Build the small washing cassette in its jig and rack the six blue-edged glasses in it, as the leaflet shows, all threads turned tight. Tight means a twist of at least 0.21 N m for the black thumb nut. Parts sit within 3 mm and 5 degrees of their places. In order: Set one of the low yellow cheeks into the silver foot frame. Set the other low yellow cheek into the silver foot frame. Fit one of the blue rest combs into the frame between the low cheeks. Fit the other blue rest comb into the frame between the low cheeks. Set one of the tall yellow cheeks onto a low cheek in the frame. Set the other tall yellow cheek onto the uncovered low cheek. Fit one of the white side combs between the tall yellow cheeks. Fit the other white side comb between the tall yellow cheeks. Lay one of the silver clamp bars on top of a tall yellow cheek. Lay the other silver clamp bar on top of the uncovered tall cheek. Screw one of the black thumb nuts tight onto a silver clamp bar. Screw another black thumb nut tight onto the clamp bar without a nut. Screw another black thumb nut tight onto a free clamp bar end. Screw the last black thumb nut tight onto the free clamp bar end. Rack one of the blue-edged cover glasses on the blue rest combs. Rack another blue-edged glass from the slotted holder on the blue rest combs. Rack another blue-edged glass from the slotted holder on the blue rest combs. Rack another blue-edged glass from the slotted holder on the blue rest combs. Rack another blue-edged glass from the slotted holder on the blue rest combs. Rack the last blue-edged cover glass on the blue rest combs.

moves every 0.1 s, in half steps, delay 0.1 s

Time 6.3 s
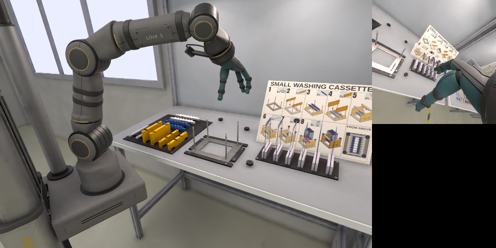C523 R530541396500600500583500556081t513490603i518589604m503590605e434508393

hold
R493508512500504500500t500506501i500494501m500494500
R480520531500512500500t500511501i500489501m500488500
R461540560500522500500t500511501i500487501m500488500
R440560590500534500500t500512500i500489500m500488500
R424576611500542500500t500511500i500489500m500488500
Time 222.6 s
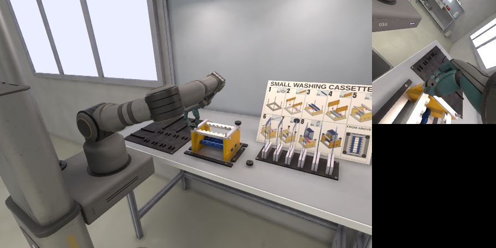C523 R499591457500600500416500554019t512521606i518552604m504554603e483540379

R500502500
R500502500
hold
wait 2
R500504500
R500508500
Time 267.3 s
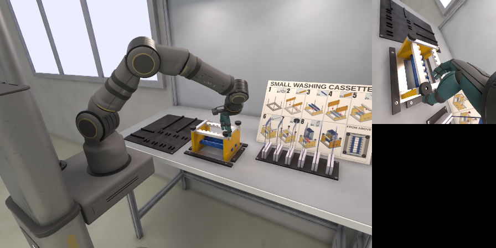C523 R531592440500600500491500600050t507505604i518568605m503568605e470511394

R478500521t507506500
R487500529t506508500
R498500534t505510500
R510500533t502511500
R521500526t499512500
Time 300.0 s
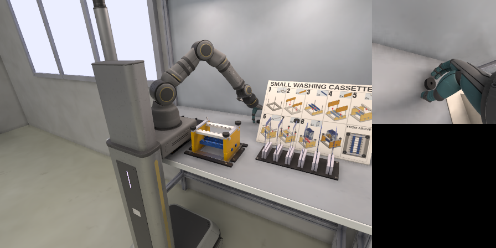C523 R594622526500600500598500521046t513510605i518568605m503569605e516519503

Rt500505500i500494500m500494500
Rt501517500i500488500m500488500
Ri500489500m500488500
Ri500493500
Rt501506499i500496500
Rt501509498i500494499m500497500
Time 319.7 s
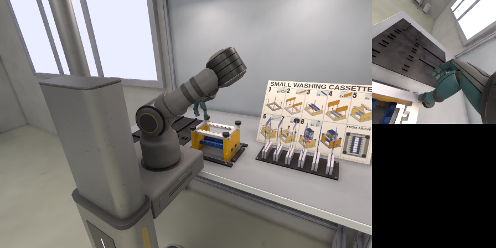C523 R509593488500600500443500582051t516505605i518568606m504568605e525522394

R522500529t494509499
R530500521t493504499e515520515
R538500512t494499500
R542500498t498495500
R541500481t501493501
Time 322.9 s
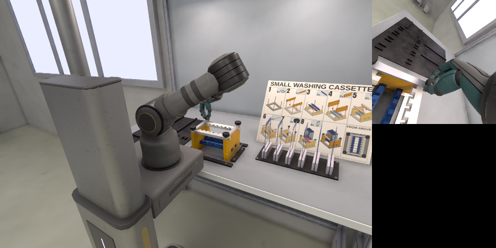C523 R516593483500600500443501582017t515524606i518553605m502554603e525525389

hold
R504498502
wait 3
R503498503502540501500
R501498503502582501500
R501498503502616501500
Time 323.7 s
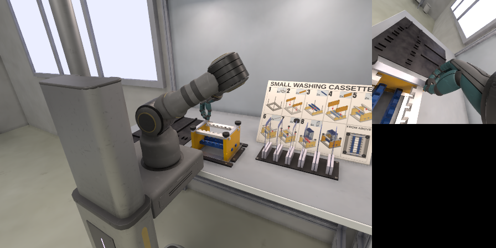C523 R516593483500600499445501583017t516525606i518554605m502554603e525524388

R501498503502632501500
R501498503502632501500
R503496503503628499500
R503496503503606499500
R502500501501578498500
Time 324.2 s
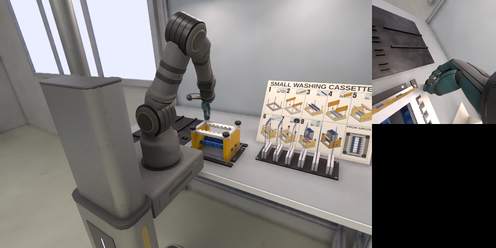C523 R516593484499600499522501598017t516525606i518554605m502554603e495497399

R500504500500554500500e417490552
R503504499500542500500
R503502499500538500500
R504500500501538498500
R504498500501536498500
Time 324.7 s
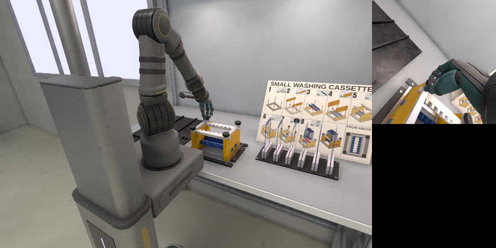C523 R516593484499600500559501580017t514526606i518554605m502555603e476493411

R504498500501536498500
R504500500499558497500
R504500500499588497500e462506549
R504500500499616497500
R504498500499632497500
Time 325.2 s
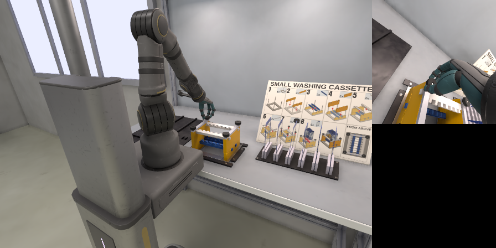C523 R516593484499600500582501557017t515525606i518554605m502555603e473493414

R505498498499636497500e410542609
R503498499499636497500
R501500498498604499500
R499500497500564500500
hold
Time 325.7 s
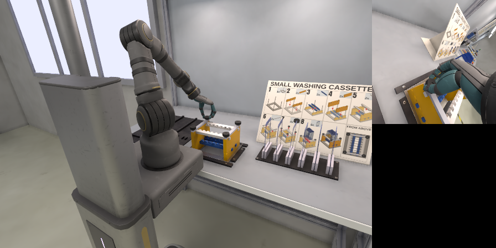C523 R517593484500600500597500475017t516525606i518554605m502554603e459500433

R498500499500510500500
hold
hold
hold
R499498497498538499500
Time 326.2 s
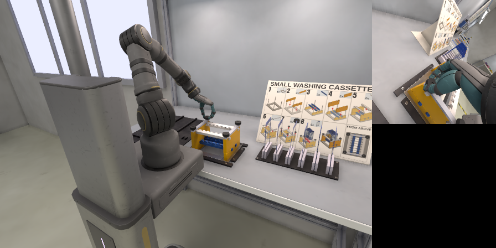C523 R517593484500600500593500463017t516525606i518554605m502555603e457502436

R499498497498576499500
R499498497498608499500
R499500497500622500500
R499500497499626502500
R499498497499628502500
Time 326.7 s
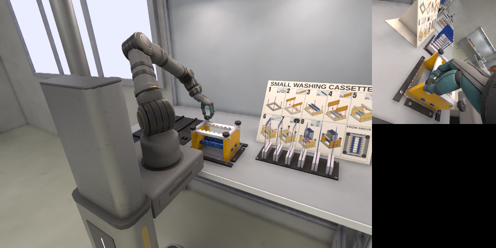C523 R517593484501600500567500426017t516525606i518554605m502554603e456509446

R496498498499628502500
R496498498499622502500
R496498500499590502500
R497498501499554502500
hold
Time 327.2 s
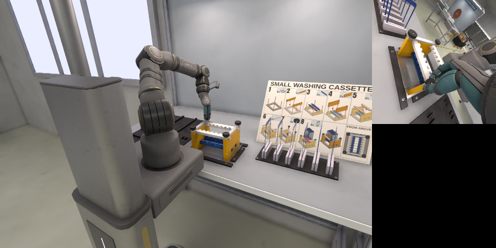C523 R517593484500600500492500400017t517525606i518554605m502554603e463521458

hold
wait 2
Rt498524492i499487496m502489495
Rt499508498i500495499m501496499
Rt500499500i500501500m500501500
Rt500499500
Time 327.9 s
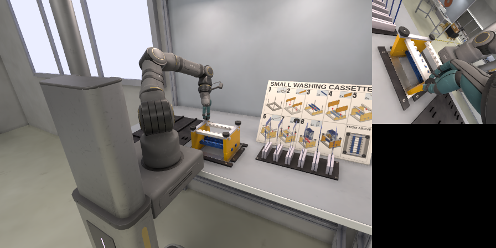C523 R517593484500600500481500402018t518525606i518555605m502554603e465522459

Rt499498500i500501500m499501500
Rt499498500i500501500m499502500
R500498500t498494499i500505500m500506500
Rt496487498i499512499m501513501
Rt496489499i499514500
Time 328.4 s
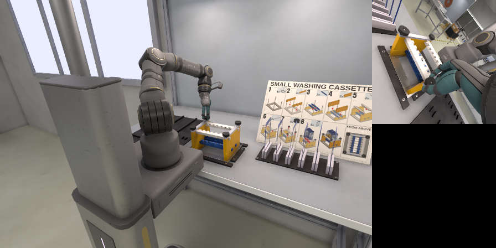C523 R517593484500600500482500402025t518521606i519559605m501558603e465522459

Rt497494499i499507500m501507501
Rt498498500i500500501m501501501
Rt499500500i500497500m501498501
Rt499500500
hold
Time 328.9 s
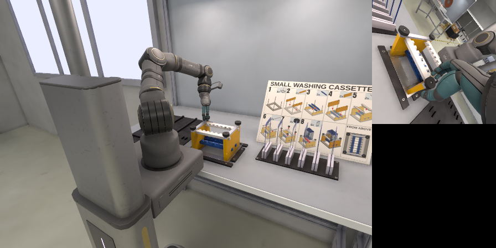C523 R517593484500600500482500402045t514511605i518568606m503568605e465522459

hold
Re506494496
Re514486493
R503500499500492500500
R502498501500456500500
R502500501500412500500e447478475
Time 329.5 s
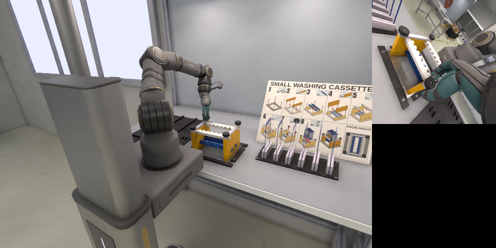C523 R517593484500600500483500402043t513511604i518567605m503567605e466520459

R500498500500378500500
R500498500500360500500
R500498500500352500500e444434417
R500498500500350500500
R499500502500350500500e485422393
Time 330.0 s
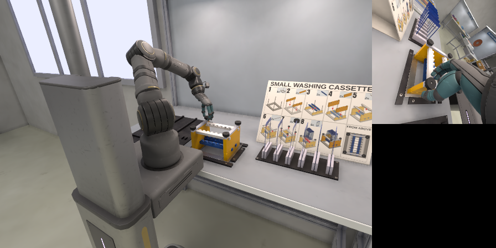C523 R517593484500600500551500414043t513511604i518567605m503567605e455513450

R499500502500350500500
R497500501500350500500e530428384
R497500501500350500500
R496502500500350500500e579442386
R496502498500352500500e621452380
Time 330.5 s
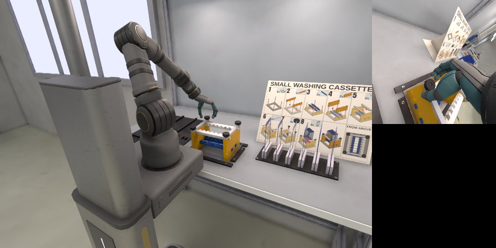C523 R517592484500600500600500497043t513511604i518567605m503567605e456499429

R494506498500366500500
R494508498499382502500
R496508498499396502500
R500502500500398500500
R502498501503396499500e680580379
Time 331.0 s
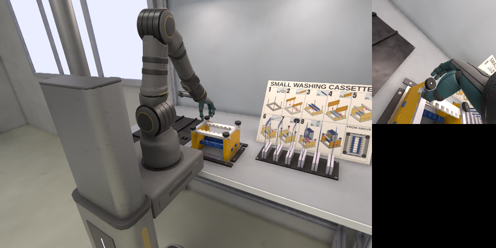C523 R516593484500600499567501574043t513511604i518567605m503567605e482493407

R504498500503390499500e691622375
R505500498502384501500e678654389
R501502498500380500500
R498502499501404503500e610646451
R497502501502438501500
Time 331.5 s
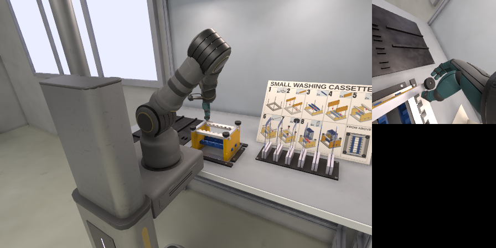C523 R517593483500600499502501600043t513511604i518567605m503567605e516514386

R497500501502470501500
hold
hold
hold
hold
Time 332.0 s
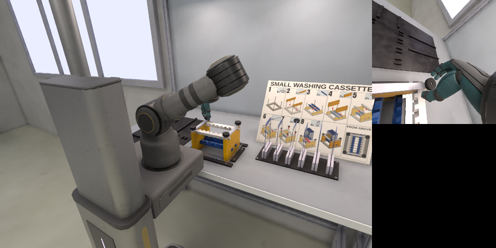C523 R516593483500600500475500597043t513511604i518567605m503567605e524526383

Rt500503500i500497500m500497500
Rt501516500i501490501m500489501
Rt502524498i501482496m500483494
Rt503526495i500482495m500483493
Rt504528491i499482494m501483492
Rt503531488i498483493m501484491
hold
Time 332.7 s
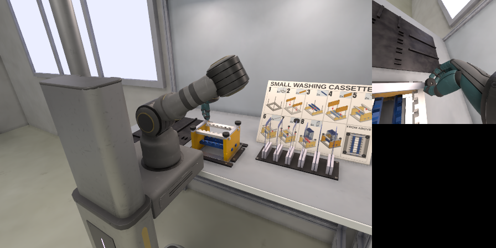C523 R516593483500600500475500597019t514523605i519555604m503555603e524526383

Rt501532487i498483493m501484491
hold
hold
R502498501500536500500
R502498501500572500500e412378532
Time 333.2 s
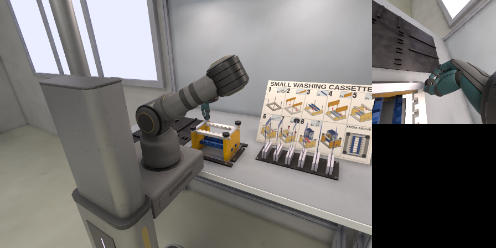C523 R516593483500600500475500597018t514524605i519554604m502554603e524526383

R502498501501602498500e362336563
R500498500503614499500e325334595
R499498502502616501500e296358622
R499498502504618502500e289398632
R499500502502618501500
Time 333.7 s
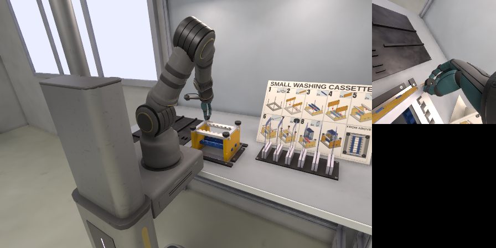C523 R516593484500600499532501595018t514524606i519554604m502554603e500500395

R502500501503620499500
R502500501503594499500
R500500500503560499500
hold
R500500500500510500500
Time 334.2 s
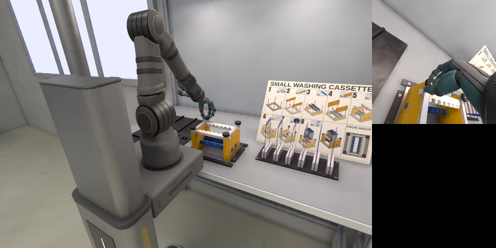C523 R516593484500600500585500553018t514524605i519554604m501555603e470493416

hold
hold
hold
hold
R502498501500540500500
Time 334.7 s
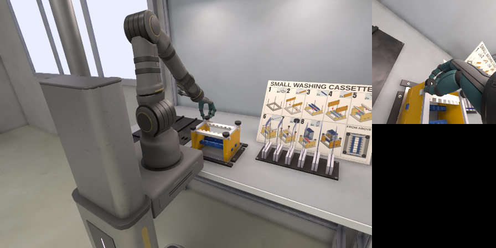C523 R516593484500600500587500549018t514524605i519554604m501555603e468493417

R502498501500582500500e437522560
R502498501500618500500
R502498501500632500500
R502500501502636501500e448558606
R500500500500638500500
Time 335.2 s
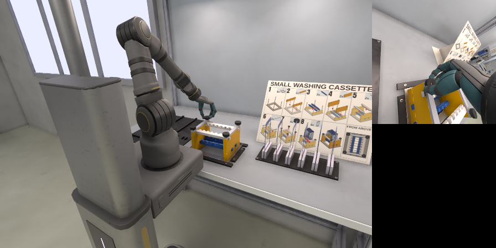C523 R517593484500600500600500502018t514524606i519554604m502554603e458498428

R500500500500640500500e490568605
R500500500499634502500
R498500499499598502500
hold
R498498499500524500500
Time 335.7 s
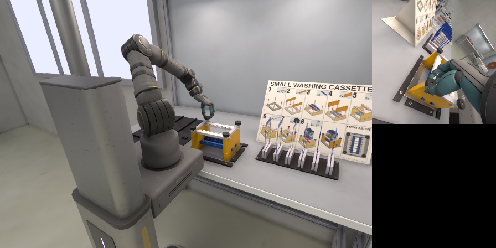C523 R517593484500600500565500424018t511524605i519554604m502555603e455510447

hold
hold
hold
R499498497500542500500
R499498497500586500500e534538543
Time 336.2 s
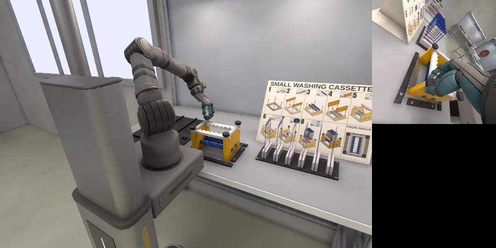C523 R517593484500600500556500417018t510524605i520554604m502555603e455512449

R499498497500624500500
R499498497500634500500
R497498497500602500500e538548542
R496498498
R496498498500526500500
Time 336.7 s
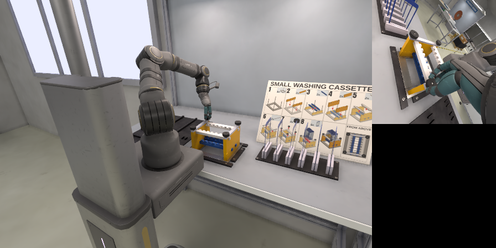C523 R518593484500600500493500400018t508524605i520554604m501555603e463521458

R496498500
hold
hold
Rt506524492i498488495m502487494
Rt502508498i499496498m501495498
Rt500499500i500501500m500501500
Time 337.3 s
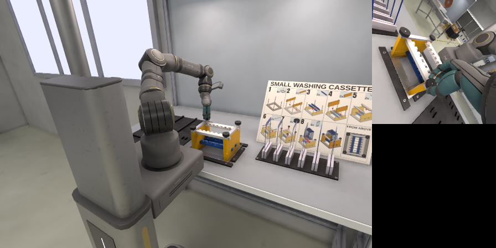C523 R518593484500600500482500402018t508524605i520554604m502555603e464523460

R497498501500492500500t500499500i500501500
R497498501500456500500t500499500i500501500m499502500
R500498500500414500500t500498500i500501500m499503500
R500498500500378500500t500494499i500505500m500506500e438452452
R502498501500360500500t502488499i499513501m501512501
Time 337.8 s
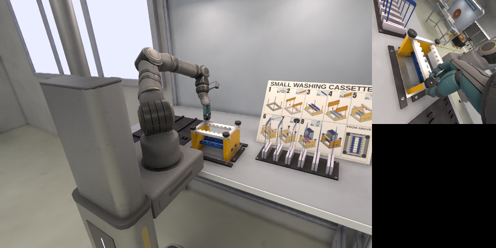C523 R517593484500600500506500400025t508521605i521558604m501558603e461522458

R502498501500352500500t503490500i497515501m501510502
R502498501500350500500t504494500i498507501m501506502e458424404
R500498500498350499500i498499500m501500501
R497500501498356499500t502500500i499496500e500424393
R496502500498394499500
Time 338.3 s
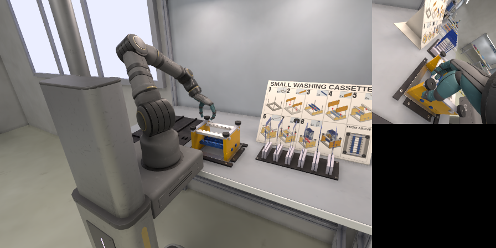C523 R517593484500600500585500447045t512511605i518569605m503568605e451509444

R496502500500436500500
hold
hold
hold
hold
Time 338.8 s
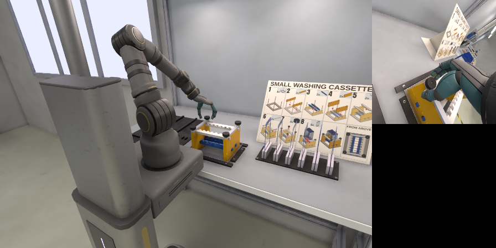C523 R516593484500600500598500483044t513511605i518567605m503567605e452502433

hold
hold
hold
R504500500
hold
hold
R503500499
hold
hold
hold
R503498499
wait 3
Rt501507500i500494500m500494500
R502500501t502520500i501491502m500490502
